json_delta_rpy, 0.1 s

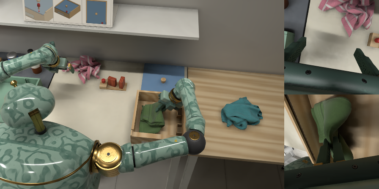R 506 -376 92, -6 51 -86, 10 -85 -51, 8. L 616 154 163, 42 3 -91, 7 -100 0, 110. Base. Camera -340 -425 1213, 64 10 -77, 18 -98 2

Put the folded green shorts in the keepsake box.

{"right": {"position": {"x": 0.4, "y": -5.0, "z": -3.6}, "rotation": {"roll": -0.3, "pitch": 0.0, "yaw": 0.0}, "grip": 0.04}}
